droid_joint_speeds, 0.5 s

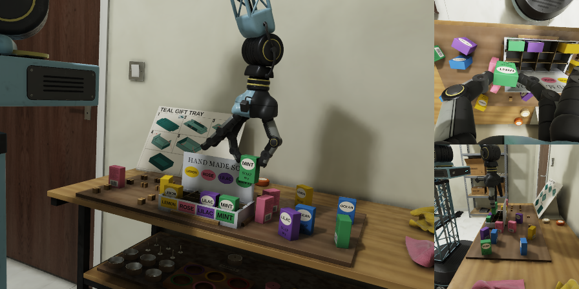R joints 32 37 3 118 -1 25 -125, 556 -269 975, 1 3 -100, -12 99 3, 44, tips 0 -37 177, 30 123 159, 0 30 179, -30 125 157. Torso joints 641. Base. Camera -335 -731 1155, 83 53 -15, 55 -83 8

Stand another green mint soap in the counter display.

[-0.02, 0.04, 0.04, 0.09, -0.08, -0.12, -0.07, 0.81, 0.000, 0.000, 0.000, 0.000, 0.000, 0.000, 0.000, 0.000, 0.000, 0.000, 0.000, 0.000, 0.000, 0.000, 0.000, 0.000]
